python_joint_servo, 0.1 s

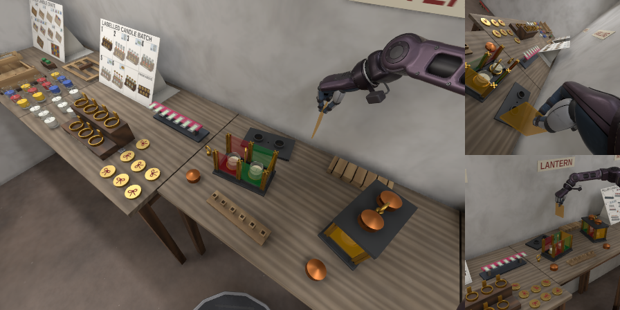R joints 111 48 -117 78 124 -46 -42, 598 -212 248, 13 -5 -99, 55 83 3, 0, tips 12 33 105, 14 44 106, 6 38 54, -8 35 49, -18 34 44. Torso joints 673. Base. Head 4 50. Camera 128 2 590, 64 5 -76, 7 -100 0
arm.servo_j([1.933, 0.844, -2.041, 1.365, 2.165, -0.806, -0.732])
arm.gripper.move(0.000)
arm.move_thumb(0.012, 0.033, 0.105)
arm.move_index(0.014, 0.044, 0.106)
arm.move_middle(0.006, 0.038, 0.054)
arm.move_ring(-0.008, 0.035, 0.049)
arm.move_little(-0.018, 0.034, 0.044)
torso.move(0.673)
base.move(0.000, 0.000, 0.000)
head.move(0.069, 0.869)

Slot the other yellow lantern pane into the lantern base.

arm.servo_j([1.927, 0.731, -2.036, 1.382, 2.126, -0.744, -0.608])
arm.move_thumb(0.014, 0.042, 0.102)
arm.move_index(0.016, 0.035, 0.103)
arm.move_middle(0.006, 0.037, 0.054)
